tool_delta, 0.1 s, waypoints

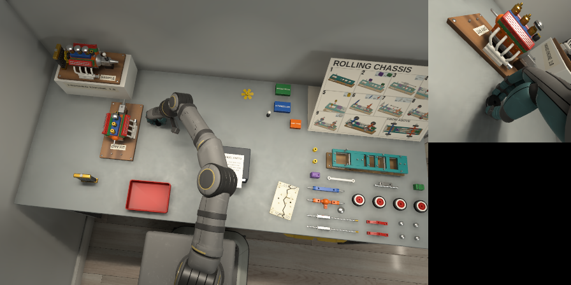R -212 1141 454, 0 100 0, -98 0 17, 20, tips 13 21 104, 18 53 105, 3 54 105. Base. Camera 1153, 0 95 31, 100 0 0

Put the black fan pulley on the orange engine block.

R500500457500487496485t501509498i499493498m500497499 B500499500
